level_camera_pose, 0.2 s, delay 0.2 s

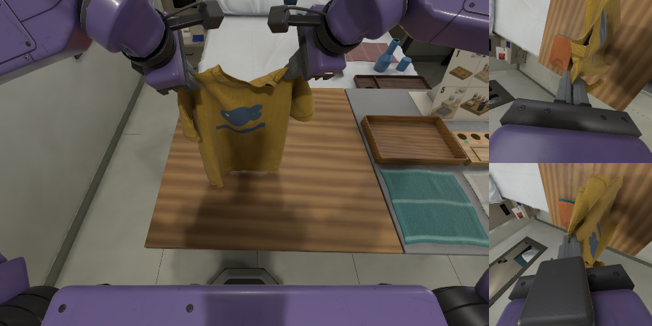R 98 257 389, -25 82 52, 14 56 -81, 3. L -105 256 355, 14 83 54, 16 52 -84, 7. Base. Head 0 57. Camera 667, 0 84 54, 100 0 0
R524564347475582552514556419003 L474564339514583554516552416007 B500500500 E500500

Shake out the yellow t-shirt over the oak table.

R511565351462578549530561427003 L464564329505584553535548420008
